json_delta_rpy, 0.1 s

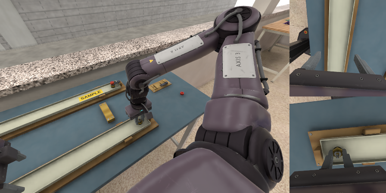R 379 -251 30, 0 0 -100, 12 99 0, 24. L 429 175 114, 0 0 -100, 99 -12 0, 92. Base. Camera 114 -54 525, 54 -47 -70, -66 -75 0

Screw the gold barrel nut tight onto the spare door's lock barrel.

{"right": {"position": {"x": -0.2, "y": -0.4, "z": 0.0}, "rotation": {"roll": -0.3, "pitch": -0.4, "yaw": -10.3}, "grip": 0.00}}
